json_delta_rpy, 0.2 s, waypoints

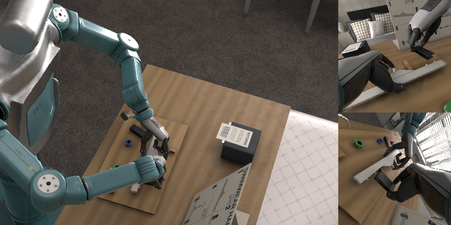R 600 -89 67, 24 3 -97, -10 100 1, 12, tips 15 28 124, 15 64 125, 7 45 63. L 543 18 36, 4 -52 -85, -100 0 -5, 36, tips 15 -13 125, 15 -81 125, 6 -45 63. Base. Camera 848 -1118 1584, -15 65 -74, 95 29 6

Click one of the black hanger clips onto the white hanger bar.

{"right": {"position": {"x": 7.1, "y": -7.9, "z": -17.3}, "rotation": {"roll": 0.0, "pitch": 0.0, "yaw": -5.2}, "grip": 0.00, "thumb": {"thumb_x": 1.1, "thumb_y": 8.2, "thumb_z": -2.0}, "index": {"index_x": 0.8, "index_y": -8.6, "index_z": -2.6}, "middle": {"middle_x": 0.0, "middle_y": 0.2, "middle_z": 0.2}}, "left": {"position": {"x": 0.1, "y": -0.6, "z": -3.0}, "rotation": {"roll": 0.0, "pitch": -0.1, "yaw": 0.0}, "grip": 0.21, "thumb": {"thumb_x": 0.8, "thumb_y": -20.1, "thumb_z": -2.5}, "index": {"index_x": 1.7, "index_y": 18.4, "index_z": -2.7}, "middle": {"middle_x": 0.0, "middle_y": 0.0, "middle_z": -0.1}}}
